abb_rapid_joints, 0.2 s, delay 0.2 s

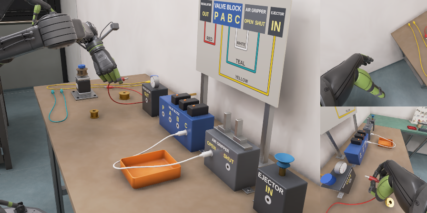R joints 121 53 -119 114 -106 104 -7, 476 -347 140, 48 -5 -88, -31 -94 -11, 2, tips 18 34 106, 18 57 107, 7 45 63, -10 43 55, -22 42 50. L joints 82 69 -34 107 79 -106 29, 430 375 286, 0 0 -100, -100 0 0, 96, tips 15 12 123, 21 -106 124, 4 -106 125, -13 -107 122, -28 -104 102. Torso joints 379. Base. Camera -90 -1432 508, 53 77 -36, 82 -57 0
T_ROB_R: MoveAbsJ [120.8,52.9,-118.7,114.1,-106.2,104.3,-6.8], vmax, fine, tool0;
T_ROB_R: g_MoveTo 1.6;
T_ROB_R: Set_thumb [18.1,34.4,105.8];
T_ROB_R: Set_index [18.5,56.9,107.3];
T_ROB_R: Set_middle [6.6,45.1,62.7];
T_ROB_R: Set_ring [-9.9,43.0,55.4];
T_ROB_R: Set_little [-22.1,42.0,50.2];
T_ROB_L: MoveAbsJ [82.1,68.9,-34.4,107.1,79.2,-106.1,29.4], vmax, fine, tool0;
T_ROB_L: g_MoveTo 96.0;
T_ROB_L: Set_thumb [15.0,12.0,123.1];
T_ROB_L: Set_index [21.1,-105.6,124.2];
T_ROB_L: Set_middle [4.0,-106.2,125.3];
T_ROB_L: Set_ring [-12.6,-106.9,121.5];
T_ROB_L: Set_little [-28.1,-104.4,102.2];
Set_torso [379.0];
Set_base [0.0,0.0,0.0];

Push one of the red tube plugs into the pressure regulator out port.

T_ROB_R: MoveAbsJ [111.5,51.1,-123.9,114.4,-116.2,98.8,-7.8], vmax, fine, tool0;
T_ROB_R: g_MoveTo 0.0;
T_ROB_R: Set_thumb [18.1,40.3,102.8];
T_ROB_R: Set_index [19.5,50.9,104.3];
T_ROB_R: Set_middle [6.6,45.3,63.4];
T_ROB_R: Set_ring [-10.1,43.2,55.9];
T_ROB_R: Set_little [-21.8,42.0,50.2];
Set_base [0.0,-0.2,0.0];
